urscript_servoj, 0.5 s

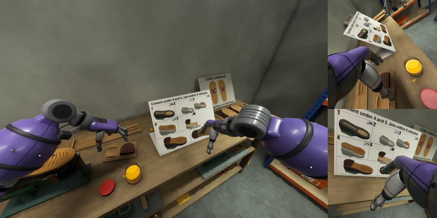R joints 64 65 -37 126 50 -75 62, 491 -231 163, 3 21 -98, 99 -15 0, 91, tips 15 -7 125, 23 97 127, 6 101 126, -10 40 66. L joints 70 40 -28 100 75 -86 -26, 523 166 162, 0 0 -100, -47 89 0, 90, tips 15 6 125, 24 -99 125, 6 -99 125, -10 -40 66. Torso joints 427. Base. Camera 177 -11 531, 85 -10 -52, -12 -99 0
servoj([1.1245, 1.1298, -0.6509, 2.1955, 0.8737, -1.3118, 1.0881]) # right
rq_move(14) # right
set_thumb([0.015, -0.007, 0.125]) # right
set_index([0.023, 0.097, 0.127]) # right
set_middle([0.006, 0.101, 0.126]) # right
set_ring([-0.010, 0.040, 0.066]) # right
servoj([1.2287, 0.7010, -0.4888, 1.7540, 1.3051, -1.5077, -0.4472]) # left
rq_move(16) # left
set_thumb([0.015, 0.006, 0.125]) # left
set_index([0.024, -0.099, 0.125]) # left
set_middle([0.006, -0.099, 0.125]) # left
set_ring([-0.010, -0.040, 0.066]) # left
set_torso([0.427])
set_base([0.000, 0.000, 0.0000])

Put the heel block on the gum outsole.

servoj([1.1236, 1.1296, -0.6524, 2.1943, 0.8732, -1.3102, 1.0882]) # right
set_index([0.024, 0.100, 0.126]) # right
servoj([1.3279, 0.5577, -0.5786, 1.3864, 1.3482, -1.5078, -0.8526]) # left
set_index([0.024, -0.098, 0.125]) # left
set_base([0.000, 0.000, 0.0001])
